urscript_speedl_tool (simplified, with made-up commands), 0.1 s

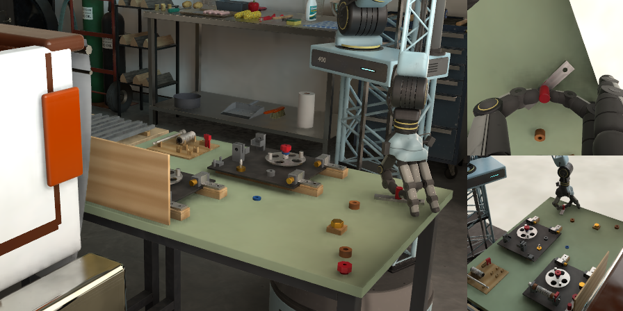R 451 656 1671, 0 100 0, 43 0 -90, 13, tips 0 -20 157, 30 107 171, 0 15 159, -30 102 173. Base. Camera 674, 1 32 95, 100 -2 0

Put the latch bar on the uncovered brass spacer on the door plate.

speedl(in_tool([-0.002, -0.006, -0.038, 0.00, 0.00, 0.00]), a=5)
rq_move(255)
set_thumb([0.000, 0.000, 0.000])
set_index([0.000, 0.011, -0.015])
set_middle([0.000, 0.000, 0.000])
set_ring([0.000, 0.000, 0.000])
set_base([0.000, 0.000, 0.00])
